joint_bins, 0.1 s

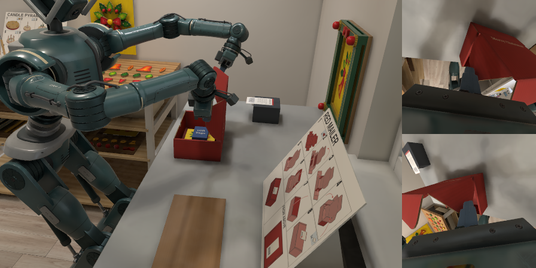R joints 95 35 -89 85 -63 69 -136, 520 -58 961, -1 56 -83, 3 -82 -56, 0. L joints 104 42 -106 61 131 -102 28, 507 269 965, -34 -39 -85, 19 -92 34, 0. Torso joints 311. Base. Camera 667 -1046 1408, -14 88 -45, 99 17 2

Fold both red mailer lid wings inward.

128 125 128 130 126 126 133 1 124 121 129 119 134 119 132 0 128 128 128 128
